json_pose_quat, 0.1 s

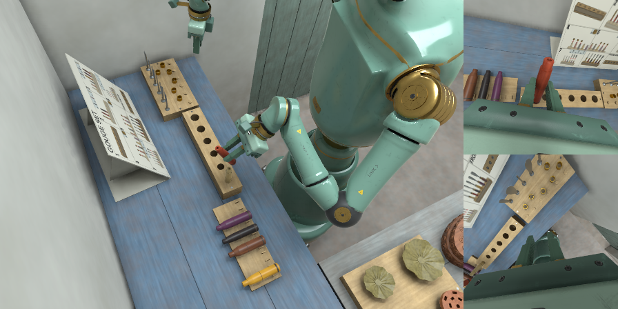R 498 -263 1016, 6 -2 -100, -34 -94 -1, 26. L 477 140 971, 68 3 -73, 9 -99 4, 21. Base. Camera 621 643 1814, -16 -50 -85, -98 21 6
{"right": {"position": [0.498, -0.263, 1.016], "rotation": [0.002, 0.985, -0.172, 0.032], "gripper": 0.026}, "left": {"position": [0.477, 0.140, 0.971], "rotation": [0.001, 0.928, 0.051, 0.368], "gripper": 0.021}, "base": [0.000, 0.000, 0.000]}

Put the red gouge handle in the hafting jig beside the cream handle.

{"left": {"position": [0.475, 0.126, 0.972], "rotation": [-0.002, 0.895, 0.038, 0.444], "gripper": 0.000}}
